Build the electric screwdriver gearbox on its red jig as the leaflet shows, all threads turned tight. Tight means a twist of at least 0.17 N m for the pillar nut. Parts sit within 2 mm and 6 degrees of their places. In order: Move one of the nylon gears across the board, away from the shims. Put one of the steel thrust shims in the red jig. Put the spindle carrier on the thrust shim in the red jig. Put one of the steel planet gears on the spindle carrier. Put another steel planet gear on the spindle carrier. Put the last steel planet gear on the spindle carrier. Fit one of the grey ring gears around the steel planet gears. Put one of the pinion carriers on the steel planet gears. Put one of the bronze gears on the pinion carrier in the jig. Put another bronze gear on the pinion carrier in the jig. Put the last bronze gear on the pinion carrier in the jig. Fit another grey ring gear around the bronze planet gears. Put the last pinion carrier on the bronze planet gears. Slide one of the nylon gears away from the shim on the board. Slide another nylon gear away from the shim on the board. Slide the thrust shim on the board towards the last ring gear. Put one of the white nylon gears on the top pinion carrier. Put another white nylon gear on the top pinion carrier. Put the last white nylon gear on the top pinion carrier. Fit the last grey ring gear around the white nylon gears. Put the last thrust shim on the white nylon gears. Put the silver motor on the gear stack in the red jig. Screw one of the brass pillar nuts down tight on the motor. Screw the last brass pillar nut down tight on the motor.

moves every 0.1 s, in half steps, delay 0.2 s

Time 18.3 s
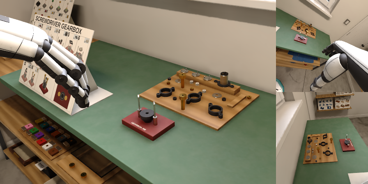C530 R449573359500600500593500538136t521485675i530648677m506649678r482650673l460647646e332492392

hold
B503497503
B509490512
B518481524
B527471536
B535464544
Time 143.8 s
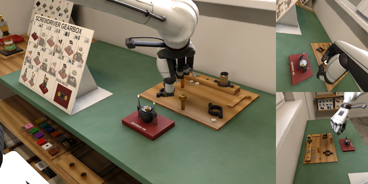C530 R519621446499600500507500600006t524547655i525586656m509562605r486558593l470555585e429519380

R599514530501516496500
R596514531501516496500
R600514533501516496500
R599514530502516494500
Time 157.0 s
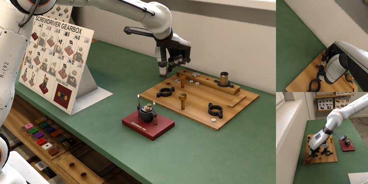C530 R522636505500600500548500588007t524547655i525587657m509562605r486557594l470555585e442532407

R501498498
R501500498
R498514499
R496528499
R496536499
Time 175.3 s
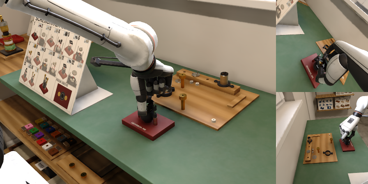C530 R499631442500600501526499596023t524537654i524598656m509564589r486561580l469560572e413516374

R500502500
R500504500
R498512499
R498520499
R498518499
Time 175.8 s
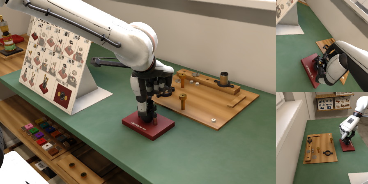C530 R499631442500600501526499596023t524536654i524597656m509564589r486561580l469560572e413516375

hold
hold
hold
Rt501504499i501496499
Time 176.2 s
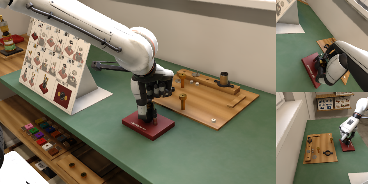C530 R499634442500600501526499596023t524537654i524598656m509564589r486561580l469560572e414516375

Rt500500499i500499500
Rt500499500i500501500
Rt500498500i500501500
Rt500498500i500502500
Rt499497501i499503503
hold
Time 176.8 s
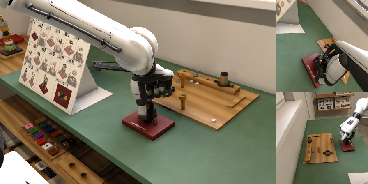C530 R499634442500600501526499596026t523535654i524599656m509564589r486561580l469560572e414516375

Rt499498502i499501501m500499505r500498503l501498503
Rm500498510r500497505l500498505
Rt500499502m500497511r500497509l501497508
Ri500501500m500500508r500498507l501498506
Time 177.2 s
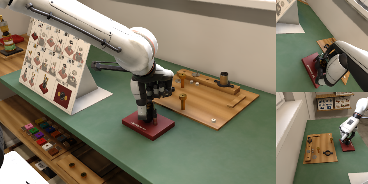C530 R499634442500600501526499596030t522531656i523602658m509563592r486560582l469558574e414516375

Rm500500506r500500505l501500504
R498488499r500500503l501500502
R500468497m500500503r500500503l501500502
R501450498r500500503l500500502
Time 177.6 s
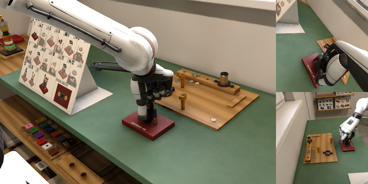C530 R499634442500600501526499596030t523531657i523602658m509562602r486558590l469556581e414516375

R500442500r500499502l500500502
R506448512
R520462530500498500500l501499501
R538480550t501505497i501495498
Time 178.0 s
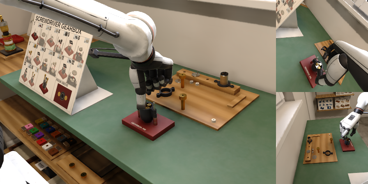C530 R499625442501600501526498596030t523531657i523603658m509562605r486558593l469556583e410516373

R551492569499496502500
R556500580t501504498
R557506581501496498500i500495500
R559508582502496497500t500505500
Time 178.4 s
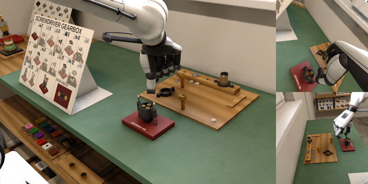C530 R508620454500600500524500597024t524535655i524598656m509562605r486557593l470555584e418517377

R559510582504496498500t500502500i500499500
R558508580504496498500i500498500
R560508581
R557510581504498498500t501503499i501495499m500500497r500501498l500501498
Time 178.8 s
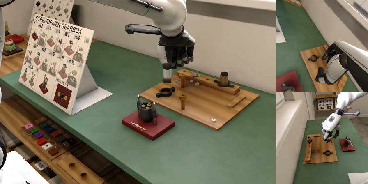C530 R521622473499600500521500598019t524538654i524595656m509562605r486557594l470555584e434522388

R557510581504496498500t501500500i500499500m499500500r500501500l500500501
R558510580502496497500t500503499i500497499m500500499r500500499l500500499
R557510581t500500501i500502501m500500502r500500501l500500501
R557514578504498498500
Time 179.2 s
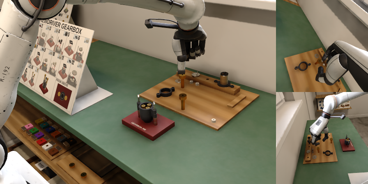C530 R534624490499600500518500598016t525539654i525592656m509562604r486557593l470555584e449533400

R555520574504496498500t500500501
R542526558
R526530539
R514522518
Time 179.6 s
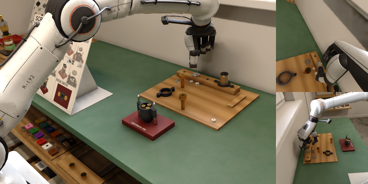C530 R546628507499600499516501599017t524540655i525594657m509562605r486557593l470556584e462550412

R506510505
hold
hold
R498498499
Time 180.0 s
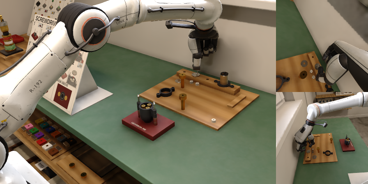C530 R549632511500600500516500599017t524540655i525594657m509562605r486557593l470556584e466557416

R498508499
R498522499
R498534499
R498538499
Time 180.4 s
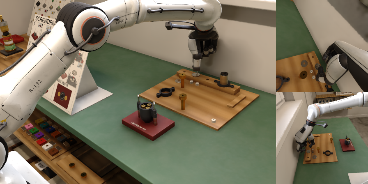C530 R549632511500600501516499599017t524540655i525594657m509562605r486557593l470556584e466557416

R498530499
R498520499
R498512499
hold
